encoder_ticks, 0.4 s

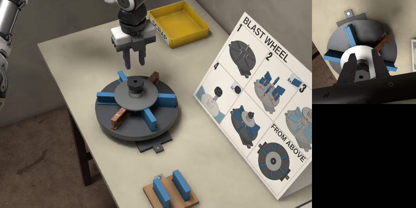R joints -55 112 75 113 64 95 -146, 653 -47 159, 0 0 -100, 99 -10 0, 31. Torso joints 575. Base. Camera 240 -932 1036, 32 60 -73, 88 -48 0
1418,3324,2899,3335,2775,3123,389,31,575,0,0,2048

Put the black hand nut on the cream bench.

1437,3316,2885,3337,2774,3140,472,62,575,0,0,2048
